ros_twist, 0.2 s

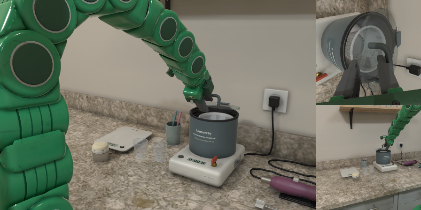R 23 -635 246, -1 -67 -74, 0 -74 67, 32. Camera -352 209 521, 53 -80 -29, -83 -55 -1

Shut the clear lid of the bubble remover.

twist: {linear: {x: 0.002, y: -0.002, z: -0.009}, angular: {x: 0.00, y: 0.00, z: 0.00}}
gripper: {position: 0.031}
